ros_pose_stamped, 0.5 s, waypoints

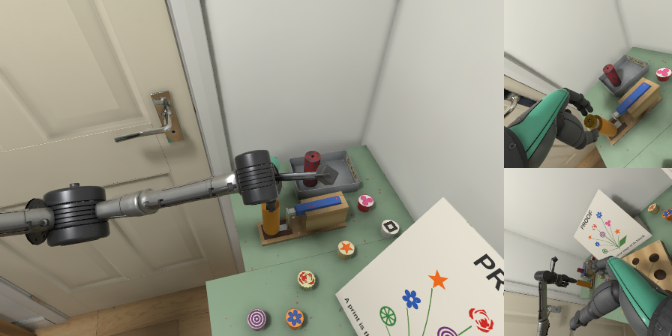R 440 -46 241, -13 99 10, 95 15 -26, 96, tips 15 -12 123, 21 106 124, 4 106 125, -13 107 122, -28 104 102. L 545 365 151, 1 0 -100, -19 -98 0, 34, tips 15 -23 124, 23 -71 125, 6 -71 125, -10 -40 65, -22 -40 59. Base. Camera 473 -11 691, 7 65 -76, 98 -19 -7
right_pose: {position: {x: 0.4402, y: -0.0458, z: 0.2413}, orientation: {x: -0.507, y: -0.441, z: -0.411, w: 0.616}}
right_gripper: {position: 0.0960}
right_thumb: {thumb_x: 0.0149, thumb_y: -0.0120, thumb_z: 0.1231}
right_index: {index_x: 0.0211, index_y: 0.1056, index_z: 0.1242}
right_middle: {middle_x: 0.0039, middle_y: 0.1063, middle_z: 0.1253}
right_ring: {ring_x: -0.0126, ring_y: 0.1067, ring_z: 0.1216}
right_little: {little_x: -0.0281, little_y: 0.1044, little_z: 0.1022}
left_pose: {position: {x: 0.5454, y: 0.3651, z: 0.1506}, orientation: {x: -0.995, y: 0.097, z: -0.007, w: 0.000}}
left_gripper: {position: 0.0336}
left_thumb: {thumb_x: 0.0155, thumb_y: -0.0227, thumb_z: 0.1242}
left_index: {index_x: 0.0233, index_y: -0.0713, index_z: 0.1254}
left_middle: {middle_x: 0.0064, middle_y: -0.0713, middle_z: 0.1250}
left_ring: {ring_x: -0.0102, ring_y: -0.0401, ring_z: 0.0652}
left_little: {little_x: -0.0218, little_y: -0.0399, little_z: 0.0586}
base: {forward: 0.0000, left: 0.0000, turn_left: 0.000}

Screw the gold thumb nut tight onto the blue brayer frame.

right_pose: {position: {x: 0.4400, y: -0.0458, z: 0.2414}, orientation: {x: -0.507, y: -0.441, z: -0.411, w: 0.616}}
left_pose: {position: {x: 0.5442, y: 0.3639, z: 0.1510}, orientation: {x: -0.999, y: 0.047, z: 0.000, w: 0.008}}
left_gripper: {position: 0.0337}
left_thumb: {thumb_x: 0.0154, thumb_y: -0.0231, thumb_z: 0.1242}
left_index: {index_x: 0.0233, index_y: -0.0712, index_z: 0.1254}
left_middle: {middle_x: 0.0064, middle_y: -0.0707, middle_z: 0.1249}
left_ring: {ring_x: -0.0102, ring_y: -0.0402, ring_z: 0.0658}
left_little: {little_x: -0.0215, little_y: -0.0399, little_z: 0.0584}
base: {forward: -0.0001, left: -0.0002, turn_left: 0.000}
